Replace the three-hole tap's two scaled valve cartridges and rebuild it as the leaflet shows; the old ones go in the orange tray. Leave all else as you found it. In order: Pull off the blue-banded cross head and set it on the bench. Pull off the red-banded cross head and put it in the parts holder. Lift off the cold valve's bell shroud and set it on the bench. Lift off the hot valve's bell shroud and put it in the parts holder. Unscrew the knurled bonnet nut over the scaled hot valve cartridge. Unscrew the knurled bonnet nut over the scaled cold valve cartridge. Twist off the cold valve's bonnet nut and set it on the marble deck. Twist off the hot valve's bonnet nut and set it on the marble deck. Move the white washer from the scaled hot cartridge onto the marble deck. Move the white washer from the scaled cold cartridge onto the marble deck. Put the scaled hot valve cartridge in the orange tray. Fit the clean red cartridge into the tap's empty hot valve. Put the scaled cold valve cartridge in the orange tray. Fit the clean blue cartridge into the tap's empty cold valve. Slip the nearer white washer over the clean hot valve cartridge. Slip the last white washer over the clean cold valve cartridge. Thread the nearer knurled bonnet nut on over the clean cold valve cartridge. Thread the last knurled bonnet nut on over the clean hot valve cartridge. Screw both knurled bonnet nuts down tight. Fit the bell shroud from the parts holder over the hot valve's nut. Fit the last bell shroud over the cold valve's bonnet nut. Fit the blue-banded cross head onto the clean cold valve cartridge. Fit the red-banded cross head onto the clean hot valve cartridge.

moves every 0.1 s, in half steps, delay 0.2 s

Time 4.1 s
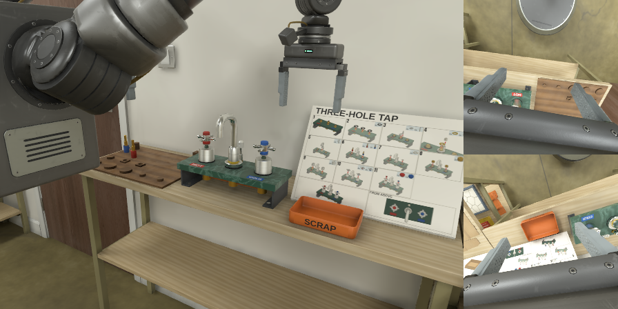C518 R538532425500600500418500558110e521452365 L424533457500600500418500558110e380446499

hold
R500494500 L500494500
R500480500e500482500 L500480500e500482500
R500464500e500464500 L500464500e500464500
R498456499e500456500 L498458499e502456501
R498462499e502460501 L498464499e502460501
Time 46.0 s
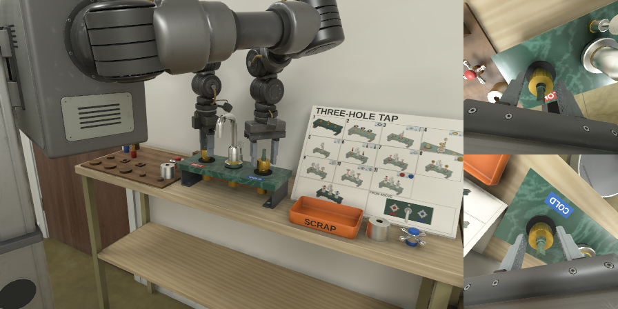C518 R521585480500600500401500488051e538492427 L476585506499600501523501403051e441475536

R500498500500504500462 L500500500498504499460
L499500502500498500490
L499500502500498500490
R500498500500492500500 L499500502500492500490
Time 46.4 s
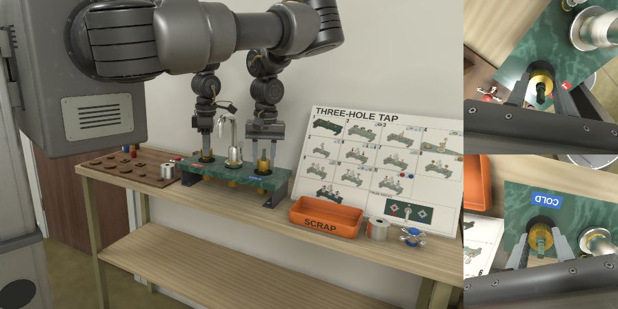C518 R521585480500600500400500510037e538492428 L477585506500600500501500400038e441475536

R500498500500452500500 L499500502500452500500e498506506
R500498500500408500500 L499500502500406500500
R500498500500384500500 L499500502500382500500e495518512
R500498500500378500500 L499500502500378500500
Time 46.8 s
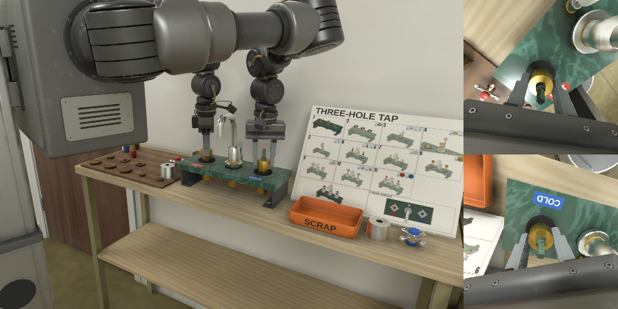C518 R521585480500600500401500487037e538490428 L477585506500600500523500403038e441476537

R500498500500380500500e490468505 L499500502500380500500
R500500500500378500500 L499500502500378500500
R500500500500378500500 L499500502500378500500e495516509
R500500500500378500500 L500500500500378500500
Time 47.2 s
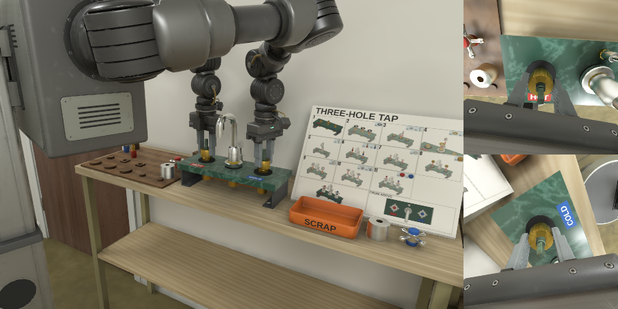C518 R521585480500600500445500416037e535484430 L477585506500600500589500455038e439481540

R500500500500380500500 L500500500500380500500
R500500500500378500500e495486503 L500500500500378500500
R500500500500380500500e499496502 L500500500500380500500
R500500500500380500500e500498500 L500500500500380500500
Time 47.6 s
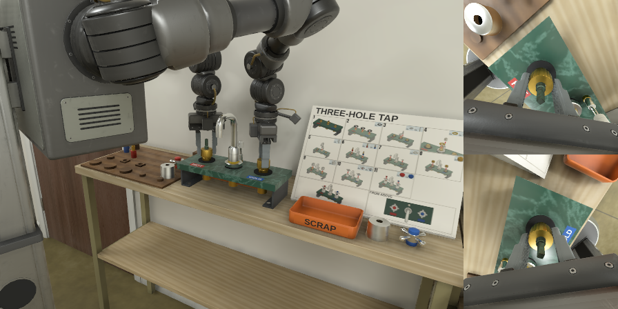C518 R521585481500600500530500405037e533480431 L477585506500600500592500540038e438485542

R500500500500378500500e503502497 L500500500500378500500
R500500500500378500500 L500502500500378500500
R501500498500380500500e501500498 L499502502500380500500e496518505
R501500498500388500500 L499502502500388500500
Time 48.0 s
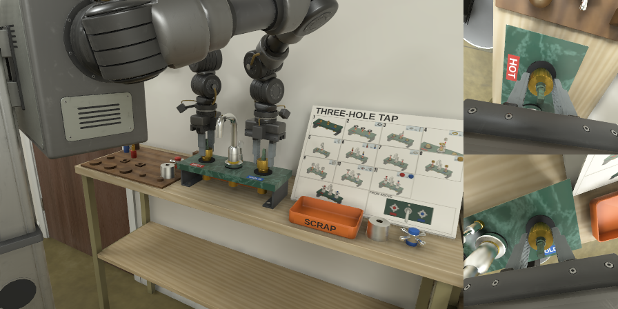C518 R521585481500600500592500462037e533480431 L477585506500600500528500596038e437489544

R501500498500426500500 L499502502500426500500
R501500498500470500500 L499502502500470500500
hold
hold
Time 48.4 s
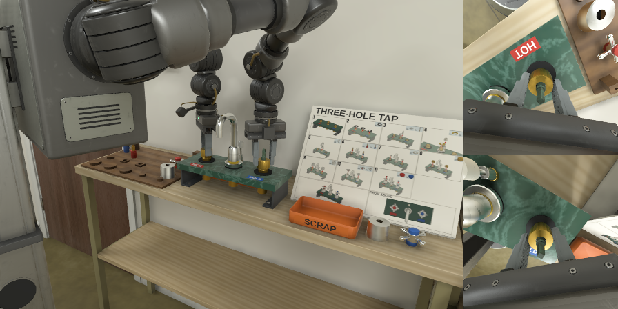C518 R521585481500600500597500525037e533479432 L477585506500600500465500594038e437492544

R501500498500500500514 L500502503500500500513
hold
L500502500500502500500
hold
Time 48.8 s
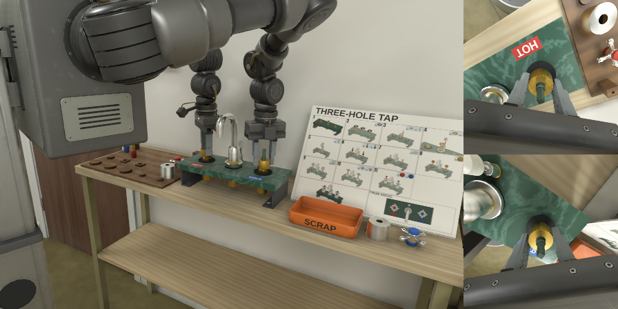C518 R521585481500600500597500526037e533479432 L477585506500600500464500593049e437492545

R500500500500510500500 L500498497500510500500
R499500502500550500500 L500498500500548500500
R499500502500592500500 L500500500500592500500e505482494
R500500500500616500500 L500500500500618500500
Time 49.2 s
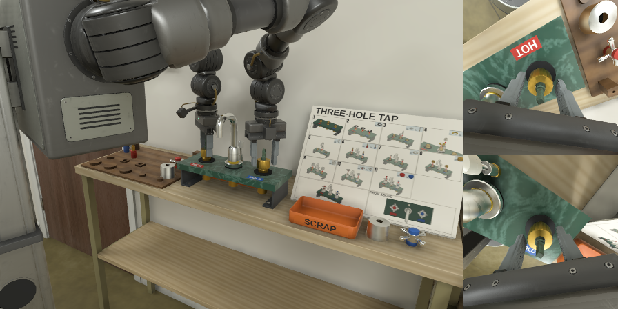C518 R521585480500600500598500520051e533480431 L477585506500600500470500595051e437491544

R501500498500622500500 L500500500500622500500
R498500499500622500500 L498500499500620500500e504482493
R497500500500622500500 L500498500500620500500
R500500500500622500500 L500498500500622500500e505478491
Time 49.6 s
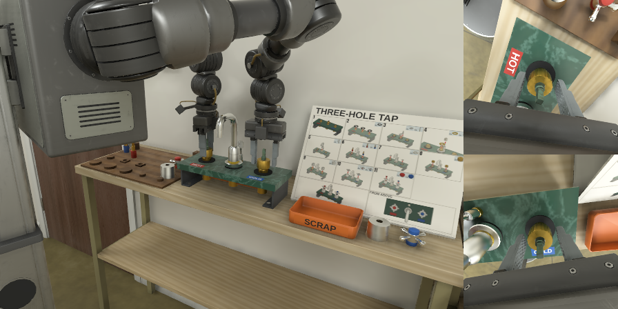C518 R521585480500600500581500442051e536486429 L477585506500600500549500587051e438487543

R500500500500620500500 L500500500500622500500
R500500500500620500500 L500500500500622500500e506474487
R498500499500622500500e500506500 L498500499500620500500
R500500500498622499500 L500498500500620500500
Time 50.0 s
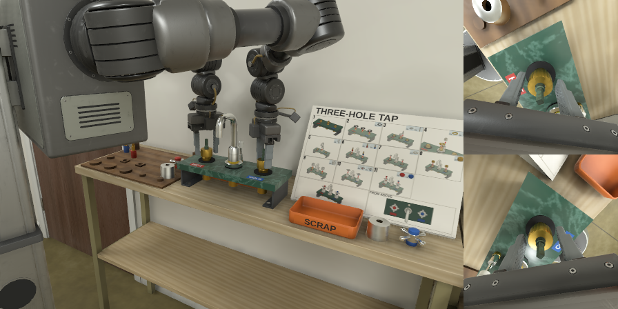C518 R521585481500600500497500400051e538492427 L477585506500600500600500507051e439483541

R500498500500620500500e497496503 L500498500500620500500
R500502500500620500500e500498500 L500500500500622500500
R500498500500620500500e499494502 L500500500500620500500
R498500499500620500500e500500500 L500500500500620500500
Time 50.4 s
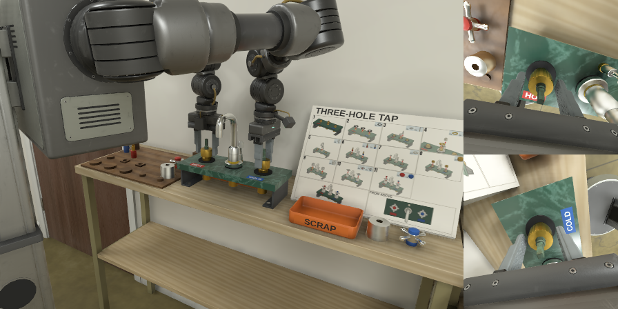C518 R521585480500600500428500430051e538491427 L477585506500600500577501436051e440478538

R500500500500614500460 L500500500500614500460
R500500500500572500460 L498500499500572500460
R500498500500528500460 L500498500500528500460
R500500500500504500460
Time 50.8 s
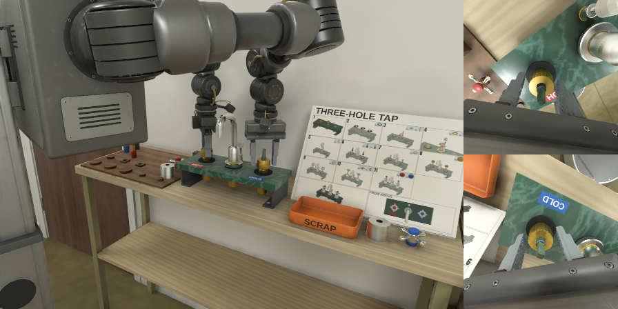C518 R521585481500600500400500504051e538493427 L477585506500600501507501400051e441475536

R501500498500500500490 L499500502500500500462
R500500500500500500490
R500500500500492500490 L499500502500492500500
R500500500500450500500e497486503 L499500502500450500500
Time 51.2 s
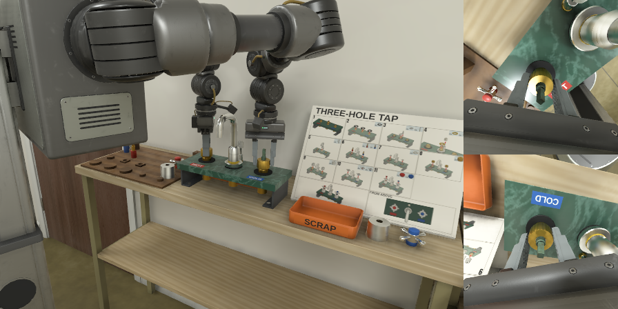C518 R521585481500600500400500510038e538493427 L477585506500600500501500400038e441475536

R500500500500406500500 L499500502500406500500
R501500498500384500500 L499500502500384500500e493520515
R501500498500380500500e491474508 L499500502500380500500
R501500498500378500500 L499500502500378500500
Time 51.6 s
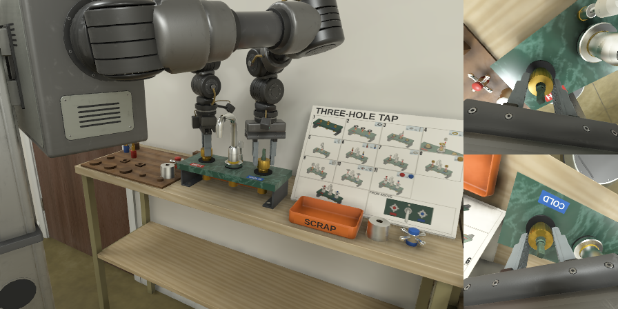C518 R521585481500600500410500456038e538490428 L477585506500600500553500415038e440477538

R501500498498380499500 L499500502500380500500e494516510
R501500498498380499500 L499500502500378500500
R501500498500378500500e485468511 L499500502500376500500
R501502498500380500500 L499500502501380498500
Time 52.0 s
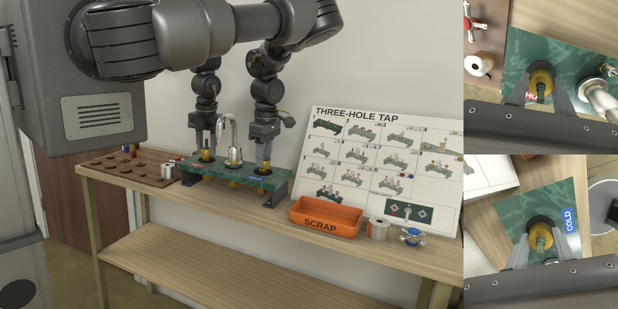C518 R521585481500600500466500406038e536484429 L477585506500600500597500475038e439481540

R501502498501380498500 L499500502501380498500
R501502498501378498500e496490502 L499500502500380500500e495520509
R501502498501378498500e500500500 L499500502500378500500
R501502498500380500500e500500500 L499502502500378500500
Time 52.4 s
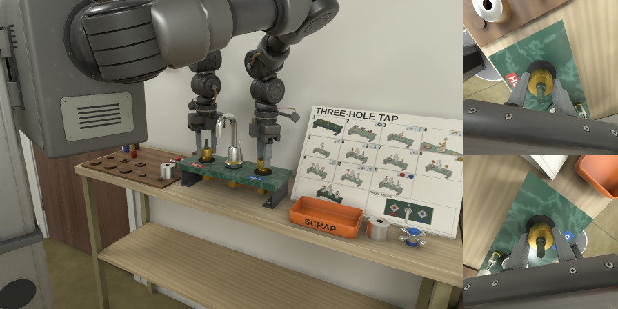C518 R521585481499600500549500413038e533479431 L477585506500600500581500559038e438486542

R501502498500380500500e502508501 L499502502500378500500
R500502500500380500500 L499502502500380500500
R500502500500386500513e503502497 L499502502500388500514
R500502500500424500500 L499502502500426500500
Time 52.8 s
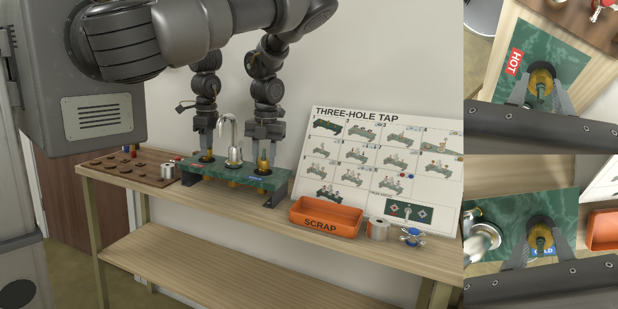C518 R521585481500600500598500481038e533479431 L477585506500600500507500600038e437490544

Re505512497 L500500500500472500500
hold
R501500498501508498500 L501500498500508500500
R500498500501548498500 L501500498500550500500
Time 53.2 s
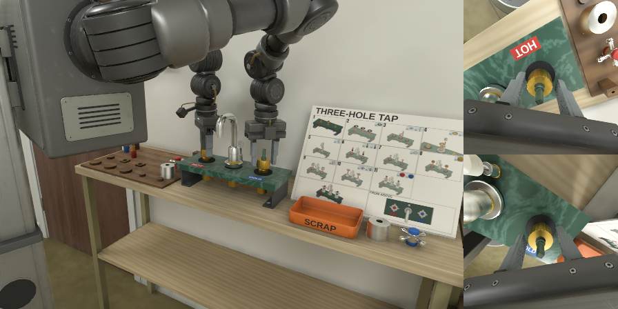C518 R521585481500600500597500525051e534481431 L476585506500600500464500593052e437492545

R497500500500592500500 L500500500500594500500e505482494
R500500500500616500500 L500500500500616500500
R501500498500622500500 L500500500500620500500
R501500498500622500500 L498500499500622500500e504480493
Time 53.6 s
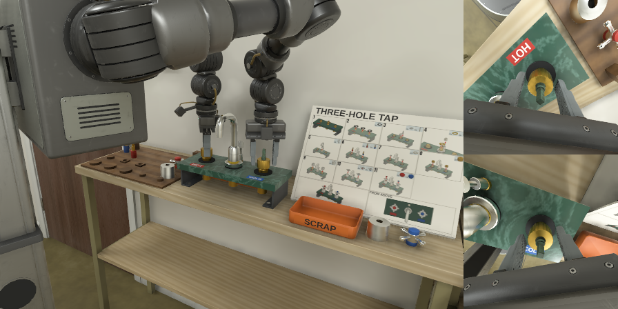C518 R521585481500600500598500482051e536484430 L477585506500600500508500600052e437489544

R500500500500620500500e507524495 L500498500500620500500
R497500500500622500500 L500498500500622500500
R499500502500620500500 L500500500500620500500
R500502500500620500500e501508498 L500500500500620500500e505478488
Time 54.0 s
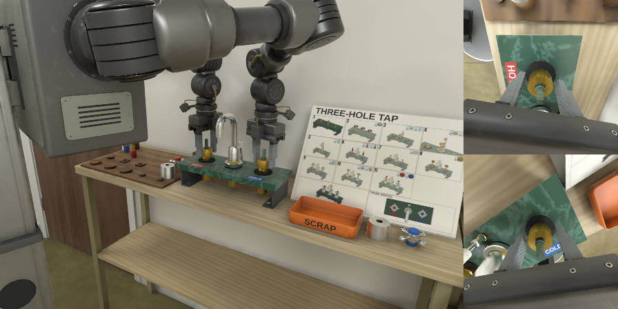C518 R521585480500600500549500413051e538490428 L477585506500600500582500558052e438485542

R501500498500620500500e500496500 L500500500500620500500
R498498499500622500500e500500500 L498498499500622500500
R500498500500622500500e500502500 L500498500500620500500
R500502500500622500500e499502502 L500500500500622500500
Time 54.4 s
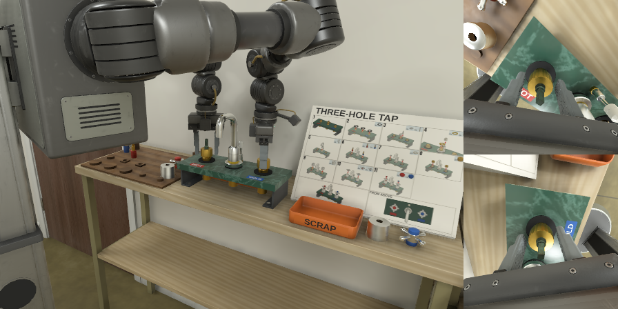C518 R521585480500600500465500406051e538491427 L477585506500600500597500475052e440480540

R500498500500620500500e499498502 L500500500500622500500
R500500500500622500500e501502498 L500500500500622500500
R500500500500614500460e500498500 L500500500500614500460
R500500500500572500460 L498498499500572500460
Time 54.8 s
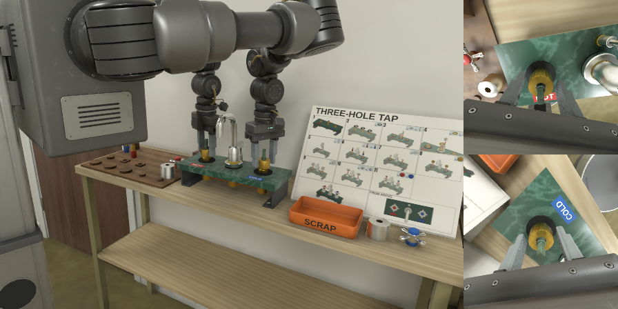C518 R521585480500600500406500467051e538492428 L477585506500600501543501410052e441476537

R500498500500530500460 L500498500500530500460
R500500500500506500462 L500500500498504499460
L502502501500498500490
L500502500500498500490
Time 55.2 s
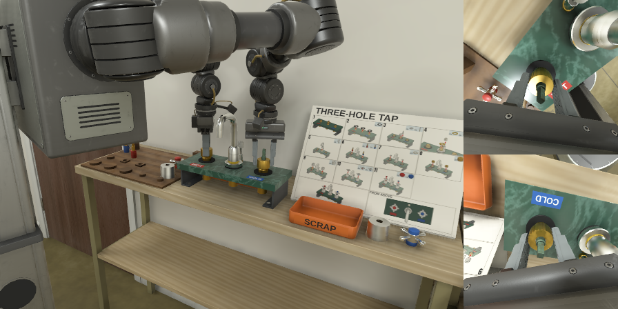C518 R521585481500600500401500510038e538492428 L476585506500600501500501400039e441474536

L500500500500500500490
R500496500 L500498500
R500492500500490500500e500484497 L500494500500492500500
R500492500500450500500e496478502 L500492500500450500500
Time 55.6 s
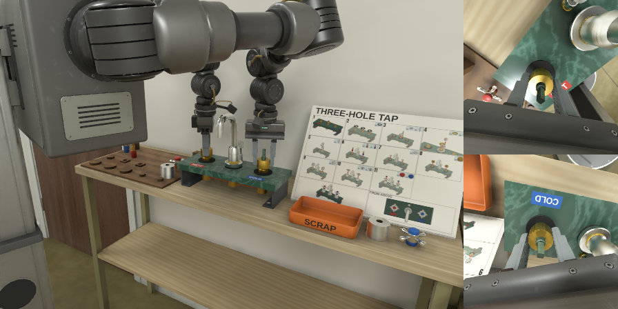C518 R521585481500600500401500510038e538492428 L476585506500600501501501400038e441474536

R500492500500408500500e495474503 L500492500500406500500
R501492498500384500500e493472505 L502492501500384500500
R501492498500378500500e491470508 L502492501500378500500
R501492498500378500500e490466505 L500494503501380498500
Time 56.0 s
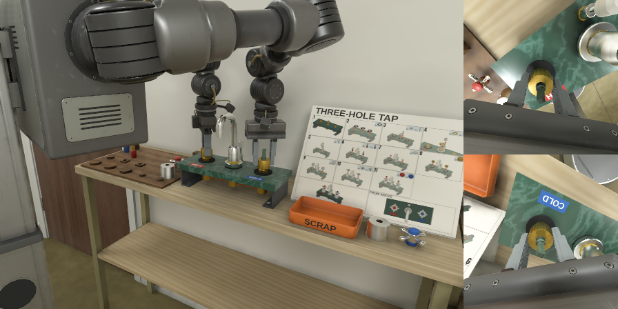C518 R521585481500600500410500456037e537487428 L476585506499600500553500415038e440477538

R501492498500378500500e489468506 L500494503501380498500
R501492498500378500500e486470509 L499494502501378498500
R501492498500378500500e485466508 L499494502500378500500
R501494498500378500500e489476506 L499494502500378500500
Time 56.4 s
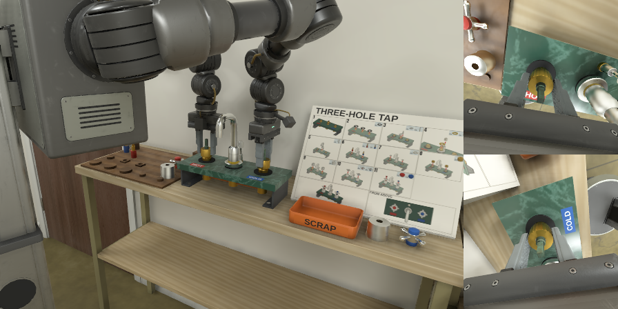C518 R521585481500600500465500406037e535482430 L477585506500600500597500476038e439481540

R501494498501376498500e496488502 L499494502500378500500
R501494498501376498500e501498498 L500494500502378501500
R501494498500376500500 L500500500500378500500
R500498500500380500500e499502502 L500500500500380500500
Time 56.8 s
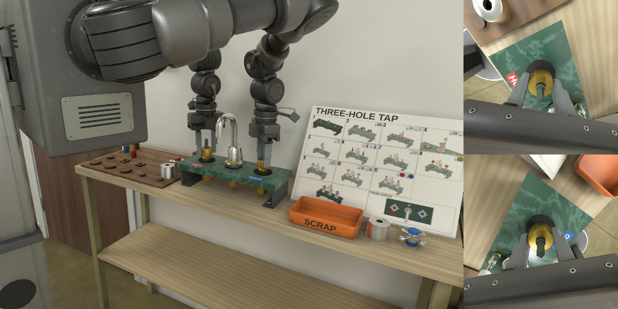C518 R521584480500600500550500413037e534479431 L477584506500600500581500559038e438485542

R500500500500380500500 L499500502500380500500
R500500500500378500500e503504497 L500500500500378500500e499516504
R500498500500388500500 L500500500500388500500
R500498500500426500500 L500500500500426500500
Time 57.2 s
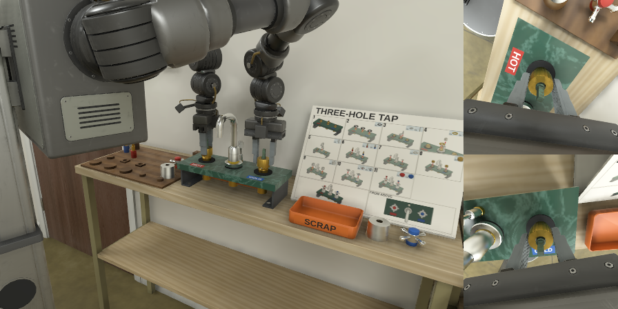C518 R521584480500600500598500482037e533479431 L477584506500600500507500600038e437489544

hold
hold
R500500500500500500500
hold
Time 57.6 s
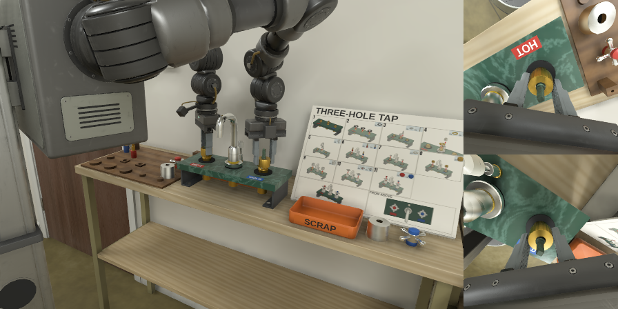C518 R521584481500600500597500525037e533478431 L477584506500600500465500593038e437491544

hold
R500486500 L500484500
R500468500 L500466500
R500438500 L498440499e493440496
R497420497 L497422497e488418492
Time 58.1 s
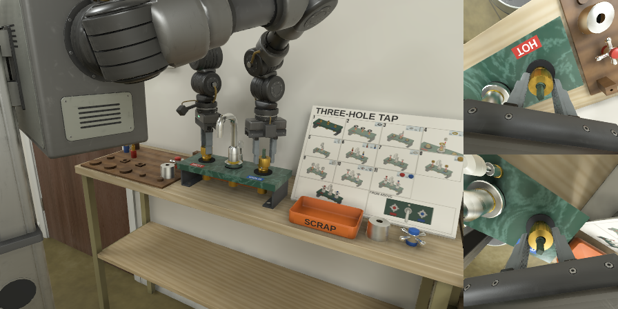C518 R521580481500600500597500525037e533476431 L477580506500600500465500594038e436489544

R500416494500506500500 L494416498500504500500e485418490
R502434486500514500500 L487432494500512500500
R507466474500530500500 L472466492500530500500
R513498458500548500500 L460498489500550500500
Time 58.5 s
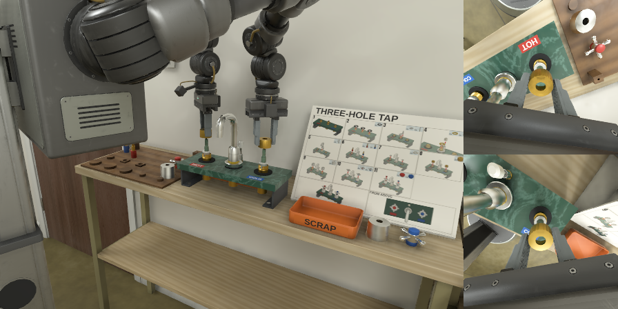C518 R521566479500600500598500521037e532465426 L475566505500600500468500595038e433474543

R517534443500564500500 L445534484499564502500
R517556438499570502500 L441556483500570503500
R512572452499554502500 L454572486502554501500e506546511
R508578472500532500500 L472578492500532500500e512554505
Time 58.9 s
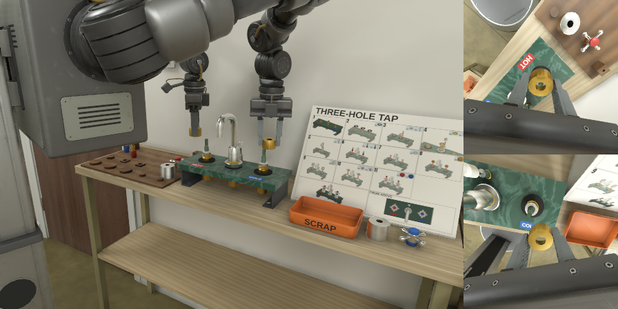C518 R524571469500600500598500479037e539470417 L465571503500600500510500599038e431476546

R502574489 L487574497e512556505
R500562497 L494562500e511550499
R500544500 L497544500500500500500
R498530499500500500514 L498528499500500500513
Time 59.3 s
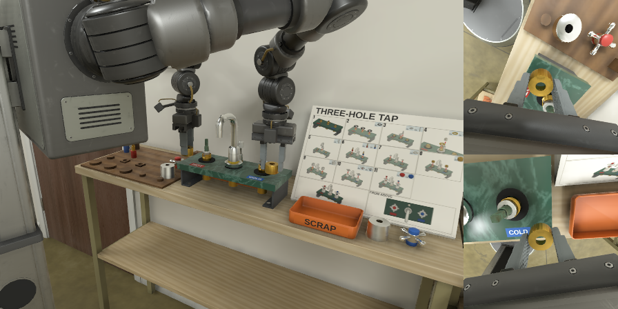C518 R525585465500600500594500465037e542481417 L461586502500600500524500597038e433487547

L500510500
hold
L500502500
hold
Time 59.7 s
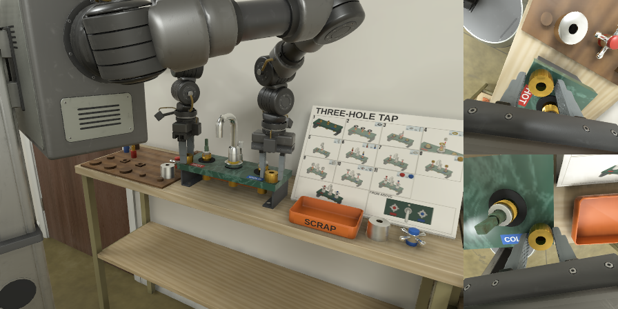C518 R525589465500600500594500465051e542484418 L461590501500600500525500597051e434491547

R500500500
hold
hold
R500484500 L500484500
R500466500 L500466500
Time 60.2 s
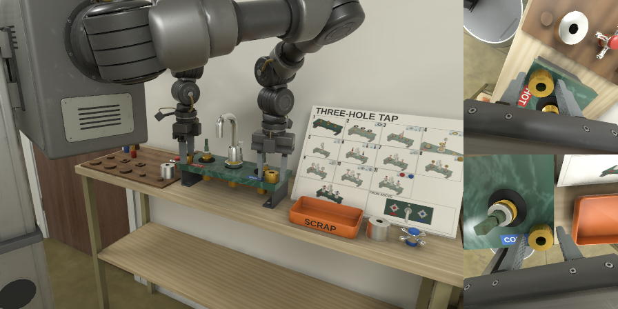C518 R525589465500600500594500465051e542484418 L461590501500600500524500597051e434491547

R500436500 L500436500
R497416503500504500492e491436486 L503416500500504500492
R493416518500518500500 L517416504500518500500
R488430538500536500500 L536430510500534500500
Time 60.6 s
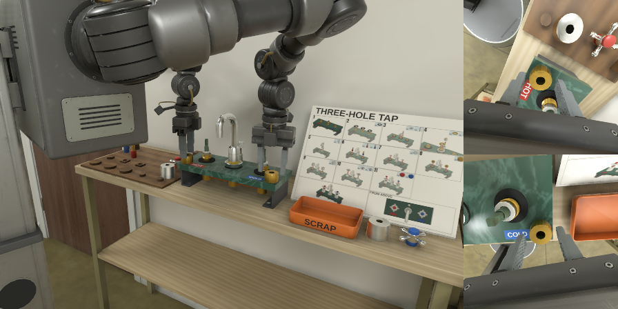C518 R525580465500600500594500465051e542476416 L461580502500600500525500597051e432481547

R484460558500554500500 L557460517500550500500
R484488568500562500500 L568486519500558500500e520482477
R486522556499552502500 L558520516500548500500
R490546536500536500500 L537546509500532500500
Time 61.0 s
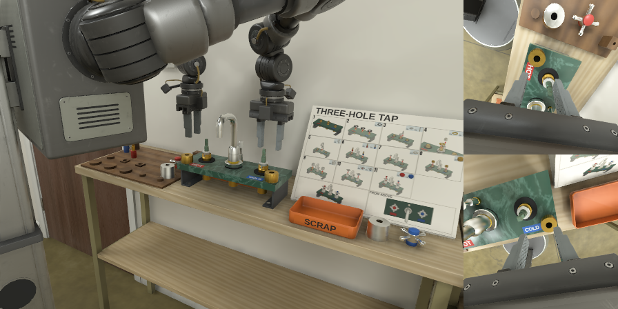C518 R522568474500600501580500440043e537472422 L470568504500600500550500586043e433474544

R495560515 L516562503500516500500
R499560504 L504562501
R500548500500500500500 L499548502501500498500
R498532499500500500460 L498530499501500498460
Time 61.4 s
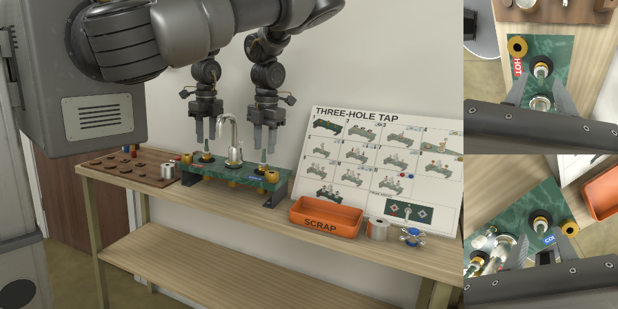C518 R521578480500600500565500424043e536481428 L477578506499600500567501574043e437481542

R498514499500500500460 L498512499501500498460
R500502497500500500460 L498504499500500500460
R501498498500500500472 L498500499500500500473
hold
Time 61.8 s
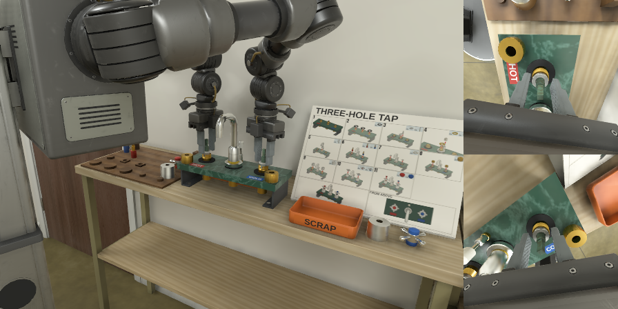C518 R521583481500600500564500424024e536484429 L477583506500600500567500574026e438485542

hold
hold
hold
R500482500 L500484500
R500462500e497468495 L500462500
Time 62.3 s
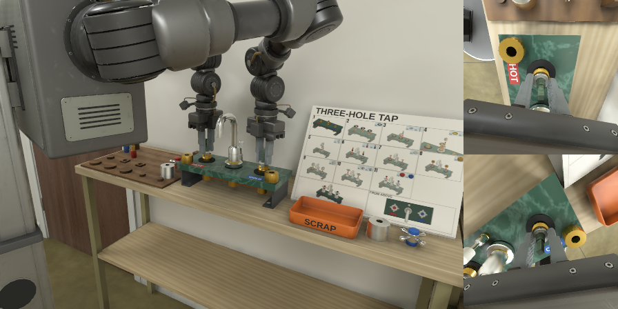C518 R521583480500600500564500424024e536484429 L476583506500600500567500574025e438485542

R500434500e495446488 L500434500
R500418500500504500500 L497416503500502500500
R516426503500518500500 L493428518500516500500e472442505
R533456508500534500500 L488454535500532500500e465456512
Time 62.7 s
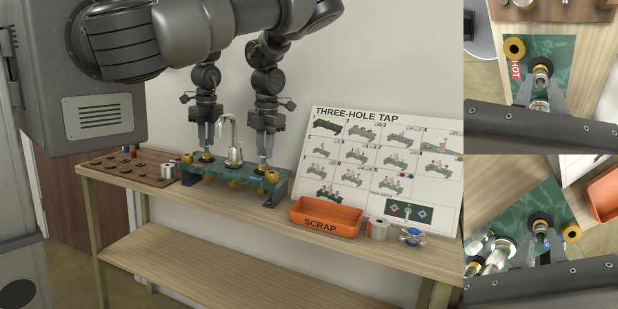C518 R521574481500600500564500423024e535475427 L477574506500600500567500574025e435476542

R559500514500556500500 L481500558500552500500e462488525
R572540518500568500500 L479538570499562502500e467520532
R559570514500554500500 L484570558499550502500e479540530
R535584509498532499500 L490584533500530500500
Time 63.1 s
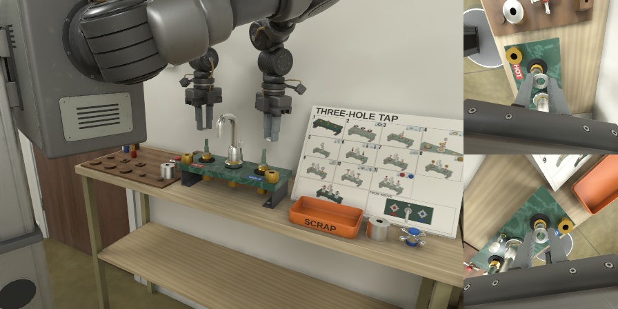C518 R529567482500600500538500408024e536476426 L473568514500600500585500553025e428473547

R513586503 L494584513501514498500
R503576500501504498500 L499574502
R498556499 L498554499
R498536499501500498519 L498536499500500500518
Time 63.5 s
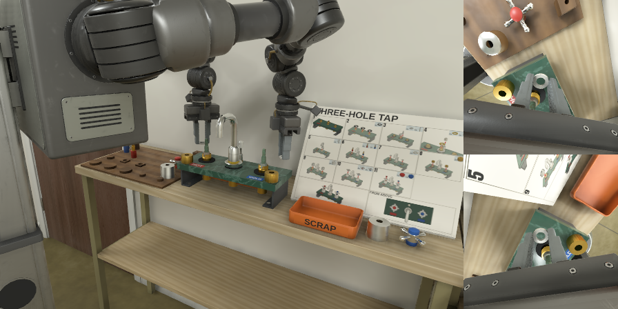C518 R536584484500600499518499402024e537489429 L472584521500600500594500535025e429484550

R500516500 L500516500
hold
hold
hold
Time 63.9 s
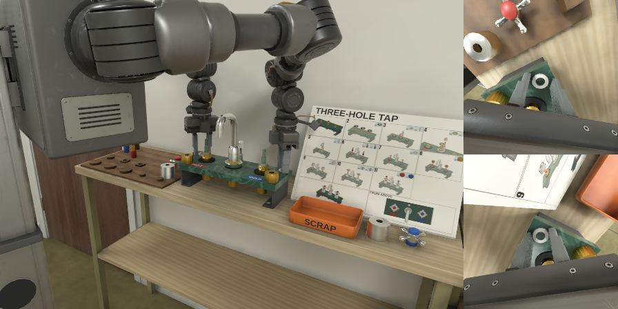C518 R536591484500600500518500402042e537493430 L472591521500600500594500535043e429488550

hold
R500482500 L500488500
R497462500500500500487 L496478502503500500487
R495430503500498500500 L482472508
